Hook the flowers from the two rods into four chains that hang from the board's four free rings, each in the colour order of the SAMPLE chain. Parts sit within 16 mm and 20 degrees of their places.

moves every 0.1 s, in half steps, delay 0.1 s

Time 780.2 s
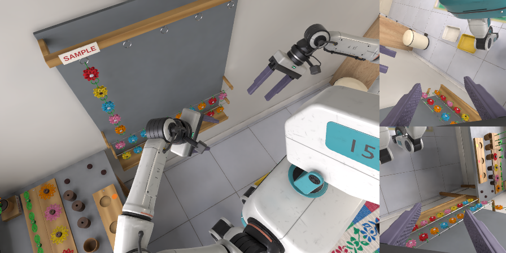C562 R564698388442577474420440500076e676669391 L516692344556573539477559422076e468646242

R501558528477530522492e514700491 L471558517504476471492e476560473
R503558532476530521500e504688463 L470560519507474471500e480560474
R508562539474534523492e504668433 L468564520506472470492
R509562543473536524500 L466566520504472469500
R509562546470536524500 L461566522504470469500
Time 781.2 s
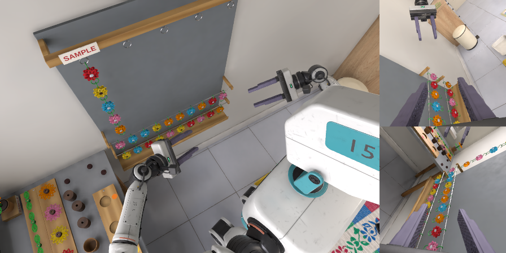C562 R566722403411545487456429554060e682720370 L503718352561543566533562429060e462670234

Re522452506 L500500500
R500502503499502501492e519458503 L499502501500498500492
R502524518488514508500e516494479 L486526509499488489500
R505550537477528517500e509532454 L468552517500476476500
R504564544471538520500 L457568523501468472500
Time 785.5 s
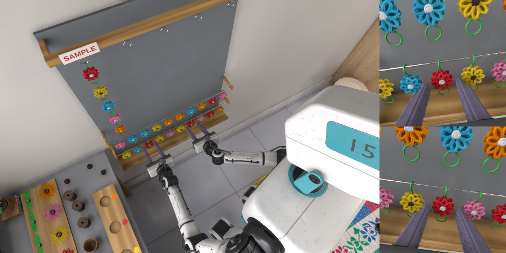C562 R502800413456537581588500548052e604756348 L447800383456537581588500548052e507753262

R486500525 L488500525
R490500518 L491500516
R495500509 L493500510
hold
hold
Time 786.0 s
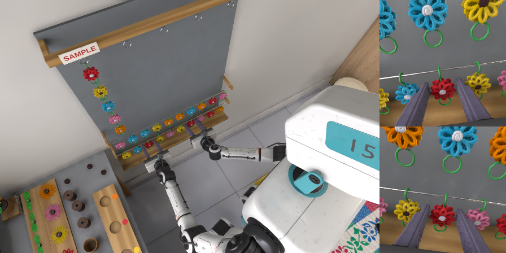C562 R500800418456538581588500548052e601754351 L445800387456537581588500548052e505751267

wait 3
L500502497
hold
L499502499
hold
hold
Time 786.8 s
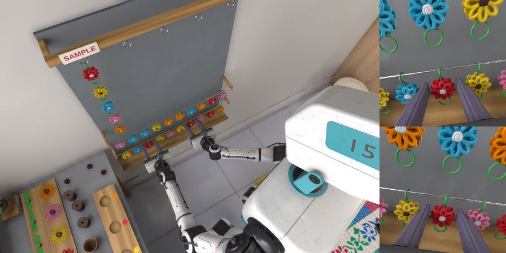C562 R500800417455538581588500548052e601755351 L445800387456538581588500548052e505751267

R500500500500500500491 L500500500500500500491
hold
hold
hold
hold
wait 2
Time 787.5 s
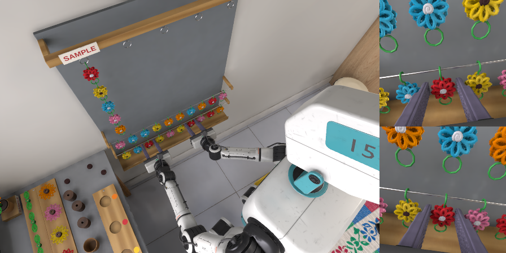C562 R500800417455538581588500548045e601755351 L445800387456537581588500548051e505751267

hold
hold
Re501496520
Re501490544
Re500484554
Re497482554
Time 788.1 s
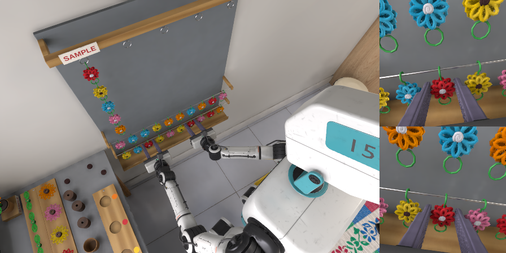C562 R500800417455537581588500548045e601753358 L445800387456538581588500548045e505751267

Re493478553
Re490476550
Re485472546
Re481470545
Re478468542
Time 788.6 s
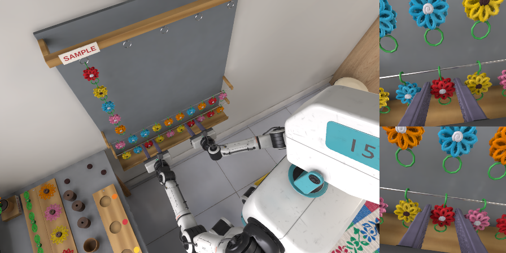C562 R500800417455537581588500548045e599747369 L445800387456538581588500548045e505751267

Re478468539
R499500499e475466534
Re472464531
Re470462527
Re467462521
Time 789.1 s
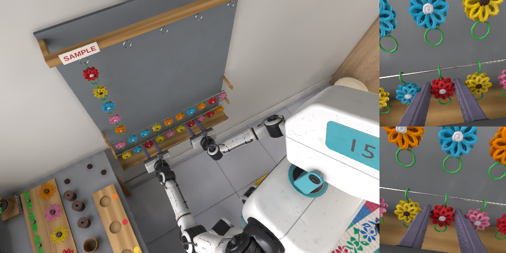C562 R500800417455537581588500548045e593738379 L445800387456537581588500548045e505751267

Re465460517
R500502500e464460513
R500502500e462460509
Re462460506
Re460460502
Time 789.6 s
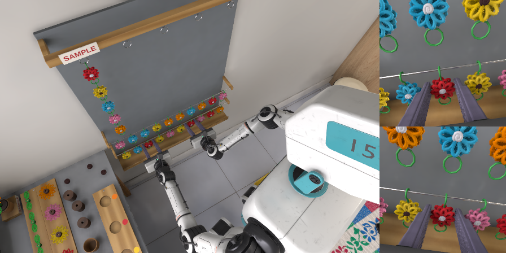C562 R500800417455537581588500548045e582725384 L445800387456537581588500548045e505751267

Re460462496
Re460462491
R500500500e470468492 L500498500
R500494500 L501492501
R501488499 L501488499
